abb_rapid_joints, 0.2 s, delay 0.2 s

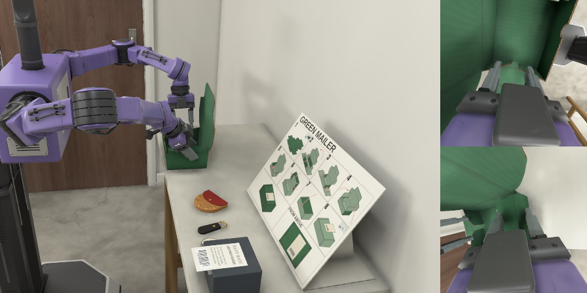R joints 123 42 51 119 -99 -42 106, 533 -79 947, 53 36 -77, 2 -91 -41, 49. L joints 95 41 88 100 -54 -94 -4, 517 99 952, 6 -21 -98, -100 0 -6, 53. Torso joints 714. Base. Camera 383 -1321 1606, 17 87 -46, 98 -17 6
T_ROB_R: MoveAbsJ [122.9,41.8,51.1,119.4,-99.2,-41.8,106.1], vmax, fine, tool0;
T_ROB_R: g_MoveTo 48.6;
T_ROB_L: MoveAbsJ [95.4,40.9,87.6,99.8,-54.4,-93.6,-3.7], vmax, fine, tool0;
T_ROB_L: g_MoveTo 52.9;
Set_torso [713.7];
Set_base [0.0,0.0,0.0];

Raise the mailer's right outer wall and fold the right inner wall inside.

T_ROB_R: MoveAbsJ [123.7,28.5,48.7,118.5,-107.0,-58.2,122.6], vmax, fine, tool0;
T_ROB_R: g_MoveTo 37.8;
T_ROB_L: MoveAbsJ [94.7,40.9,87.1,99.7,-55.0,-93.2,-4.0], vmax, fine, tool0;
T_ROB_L: g_MoveTo 53.8;
